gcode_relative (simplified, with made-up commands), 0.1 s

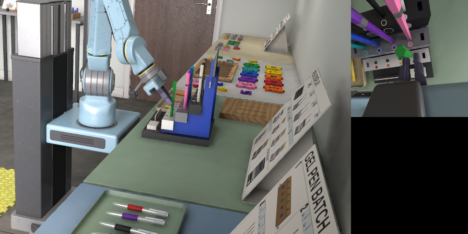R 410 -294 114, 68 3 -73, 5 -100 0, 8. Base. Camera 667 -1573 494, -17 93 -31, 97 21 9

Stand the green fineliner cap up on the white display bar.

G91 G1 X0.0 Y0.0 Z0.0 A0.0 B0.0 C0.0 S19.3
